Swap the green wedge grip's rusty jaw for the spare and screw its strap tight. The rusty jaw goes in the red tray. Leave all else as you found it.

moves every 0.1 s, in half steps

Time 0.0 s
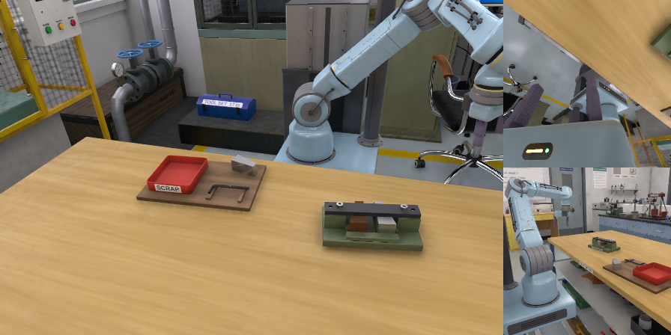C532 R612604420504600499415503447072e609548502

R500500500500500500460
R490502495500504500460
R473504485500508500460
R448508471500514502460
R424514458502522502470
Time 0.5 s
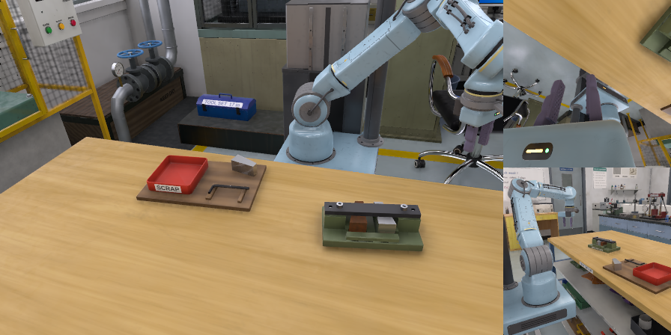C532 R606605417503600499412502452035e608548499

R411516450502526502500
R407516449502528502500
R407516451500528502500
R405518449500528502500
R407516449500528502500
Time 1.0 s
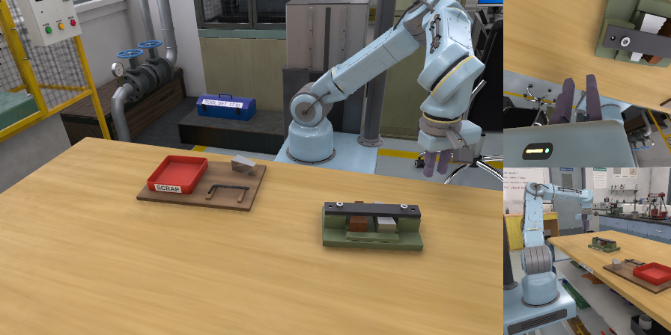C532 R581609403501600500403501477019e603552481

R409516448500528502500
R424514458500522502500
R444510469500516502500
R469506484500510500500
hold
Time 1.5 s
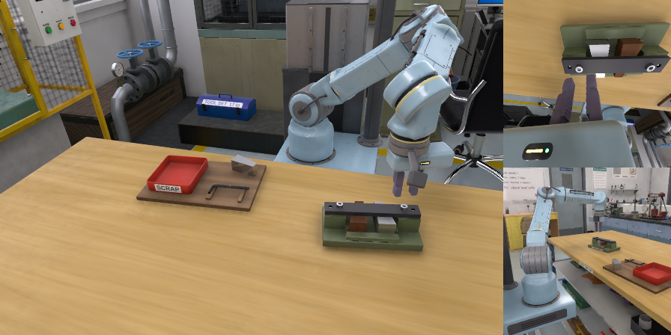C532 R563612393500600500400500496019e597557467

hold
hold
hold
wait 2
R502514500
R506530502500500502500
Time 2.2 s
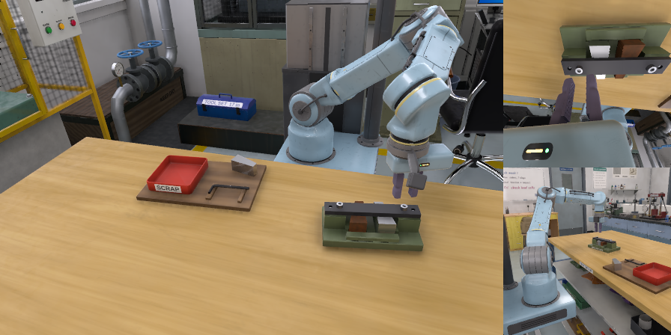C532 R563614393500600500400500496019e597557467

R508538504
R506536506
R502526504498498500500
R502518500
R502508500
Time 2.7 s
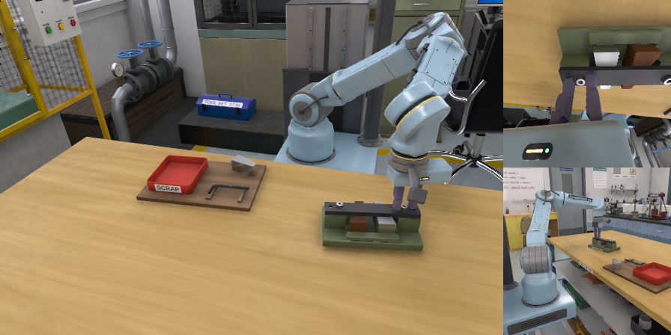C532 R564622394499600499400499495019e601561467

R504504500500492500481
R504500498500452502500
R504500496502410502500
R502500496502388500500e456458504
R502500496500384500500
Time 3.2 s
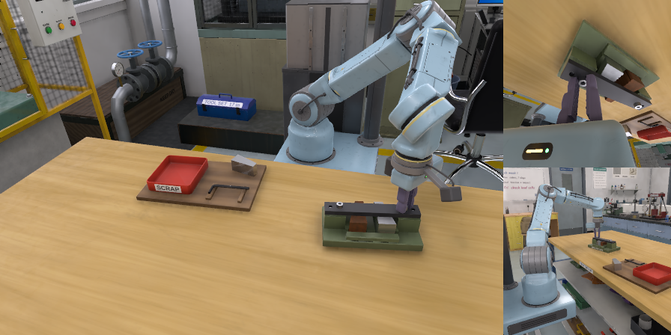C532 R566622393499600499426499433012e595555468

R502498498500384500500
R502498498500384502500
R500498498500384502500
R500498500500386502500
R500498500500386502500e460478500
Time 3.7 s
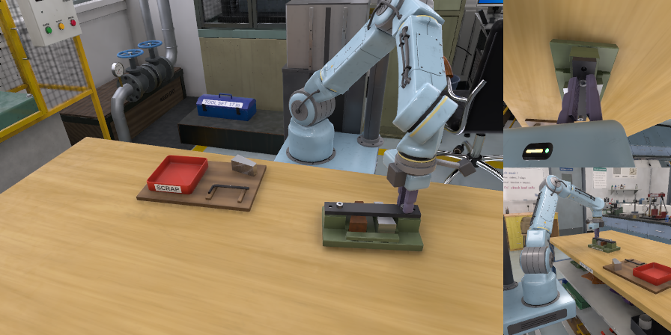C532 R567622393500600499516499401012e581545469

R500498500500386502500
R500498502500384502500
R498498502500384502500
R498498502500386502500
R496498502500386502500
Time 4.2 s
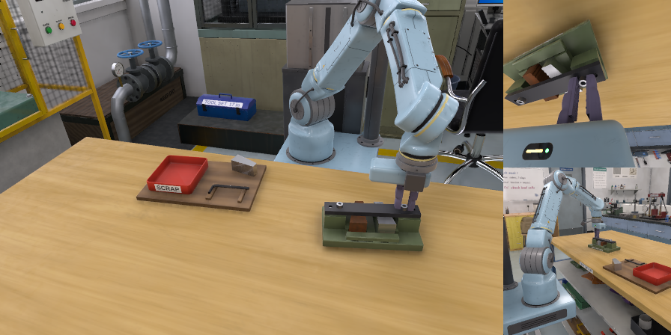C532 R568622394500600500598500479012e570540469

R496498502498384502500e470488500
R496498502498386502500
R494498502498386502500
R494498500498388502500
R494498500498390500500
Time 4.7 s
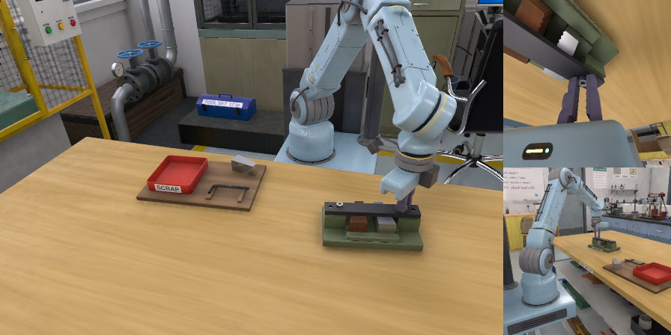C532 R568622395499600500565500576012e561537469

R494498500498392500500
R494498498498390500500
R494498498498390500500e476498499
R494498498498390500500
R494498498498392500500
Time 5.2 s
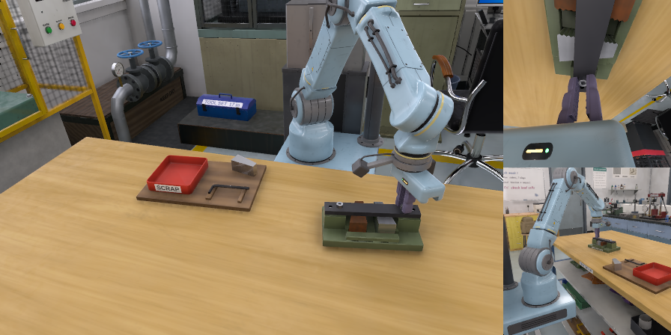C532 R566622395499600500468500595012e553536468

R494498498500390500500
R494498498500390500500
R494498498500416500500
R496498500500462500500
hold
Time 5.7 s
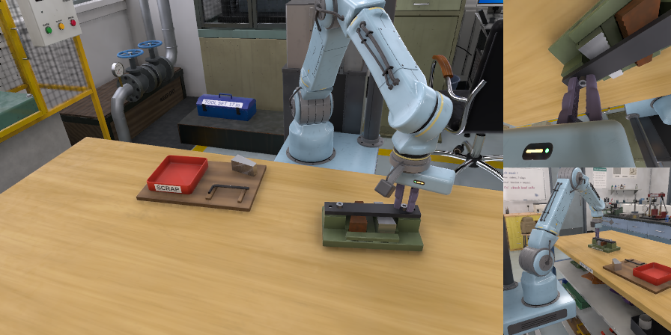C532 R566622395499600499414499551012e547537466

hold
R498498506500546498510
R498500508500592498508
R502500508500608500500e533494510
R506500504500610500500e536498508
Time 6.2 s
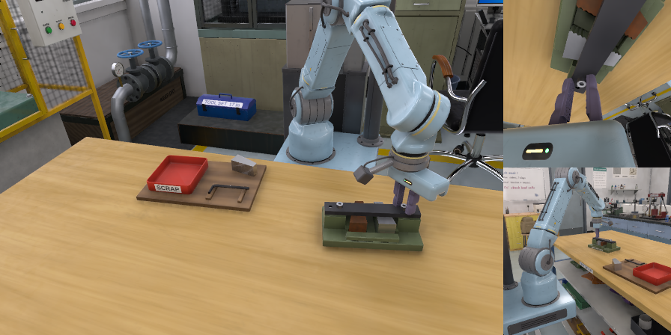C532 R566622396499600500461500592020e550536468

R510500503500608500500
R508500502500608500500
R508500498500608500500
R508500496500612500500
R508500496500612500500
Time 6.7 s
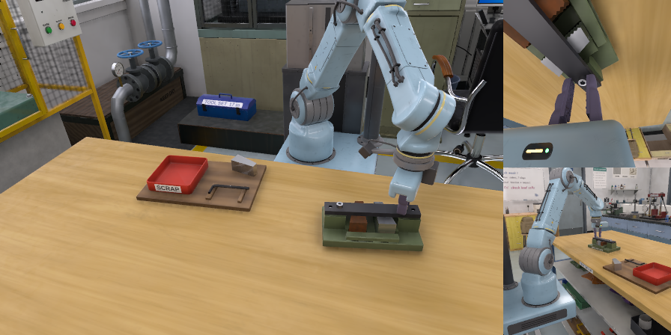C532 R568622396499600500552501586020e558536469

R508500496500610500500e540508502
R504502494500612500500
R504502492500612500500
R499500490500614500500
R499500490500614500500
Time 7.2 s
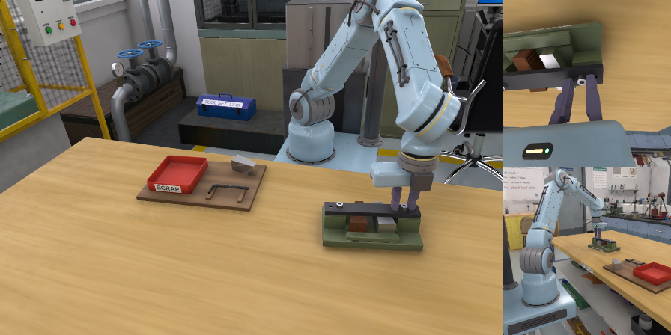C532 R569622394499600499599501485020e568539469

R500500492500618500500e542518498
R498500494500616500500e544520498
R496500492500618500500
R490500495500618498500
R490500497500618498500
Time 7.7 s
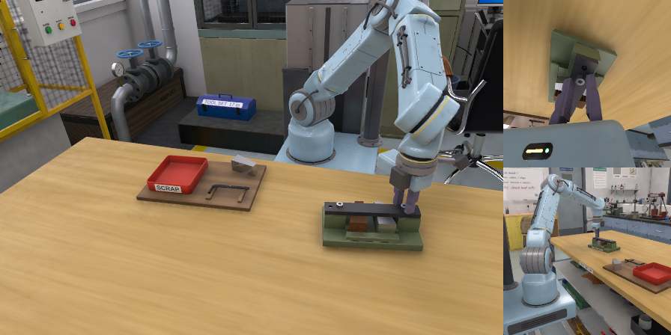C532 R567622392499600500531500405020e579544469

R492500498500616500500e546526498
R492502500500618500500e550532497
R492500502500618500500e548532498
R490500504500616500500e546534498
R494500506500618500500e548538498
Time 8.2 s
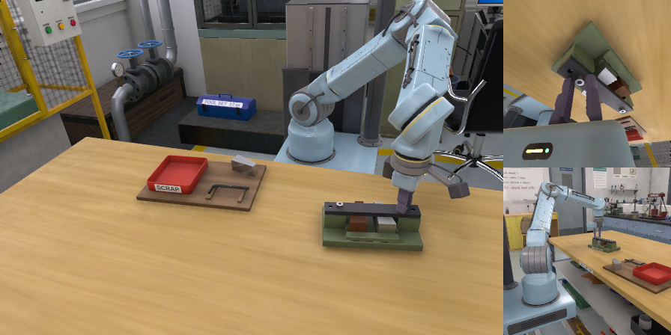C532 R565622393499600500427499431020e591552468

R496502506498604498500
R500500504498562498500
R502500502500510500480
R504500500500448502500
R504500498500402502500
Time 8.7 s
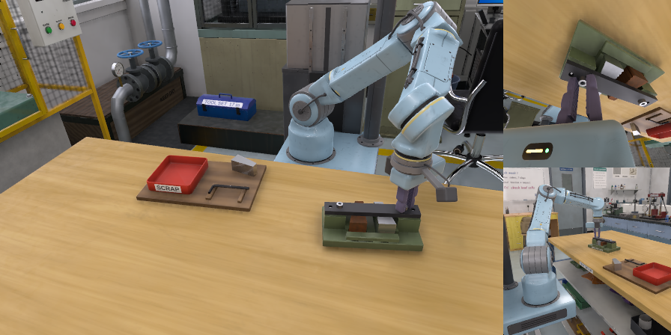C532 R566622393499600499420499440013e596555468

R502500496500384500500
R502500498502382500500
R502500498502380502500e454468502
R502500500500380502500
R502500500500378502500
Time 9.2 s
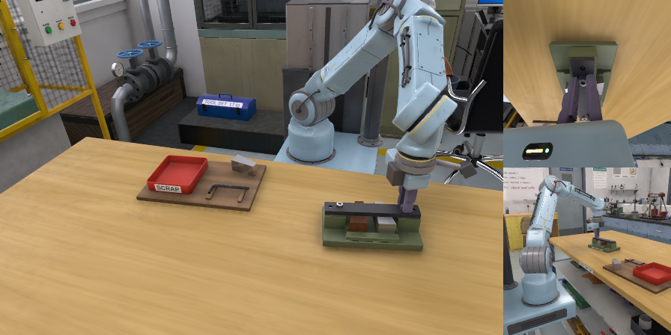C532 R567622393500600499519499402012e583545469

R500500500500380502500
R500500502500380502500
R500500502500380502500e464484500
R498500502500382502500
R498500502500380502500
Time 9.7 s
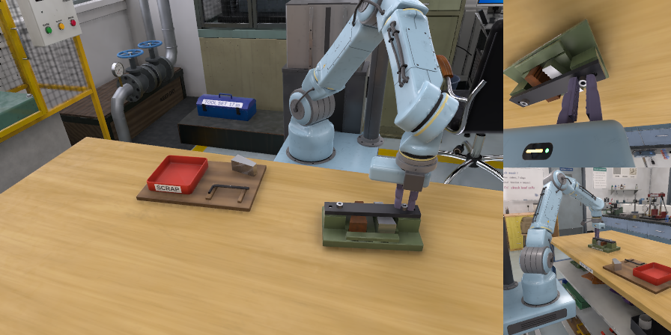C532 R568622394500600500597500474012e571540469

R496500502498382502500
R496500502498386502500
R494500500498388502500
R494500500498386502500e472494499
R494498500498386502500
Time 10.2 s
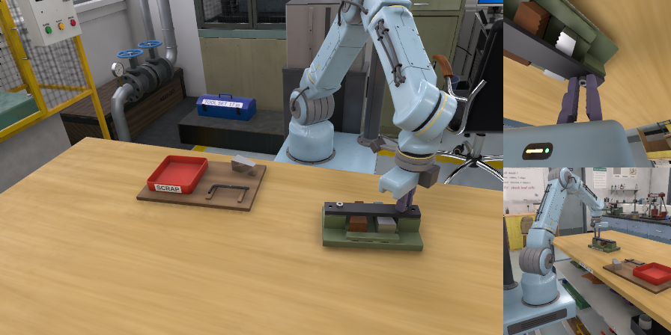C532 R568622395499600500569500572012e561537469

R494498500498384500500
R494498498498386500500
R494498498498392500500
R494498496498392500500
R494498496498390500500e476498497
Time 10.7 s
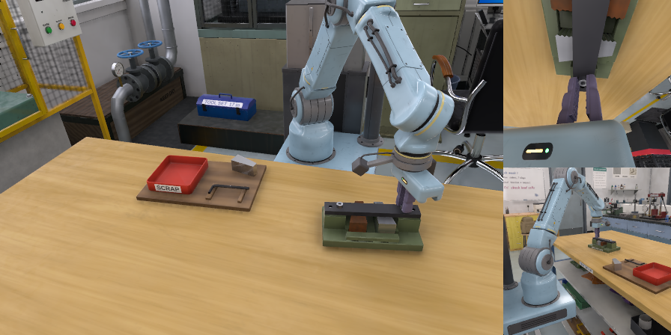C532 R566622395499600500472500596012e552536468

R494498498498412500500
R496498498498456500500
hold
hold
R500500504498546500510
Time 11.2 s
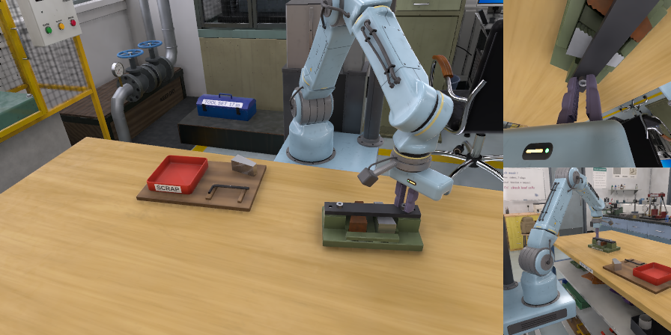C532 R566622395499600500445499583012e550536467

R502500506498592500508
R504500506498608500500
R508498502498608498500
R510500499500610498500
R508500498500610500500e538506502
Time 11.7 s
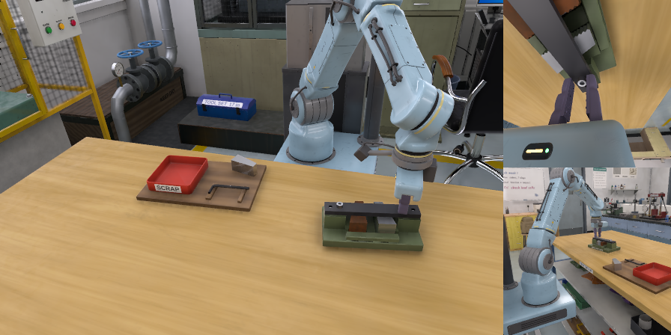C532 R567622396500600500546501589020e556536469

R508500494500610500500e540508502
R508500494500610500500
R504502492500612500500
R504500492500612500500
R502500492500612500500
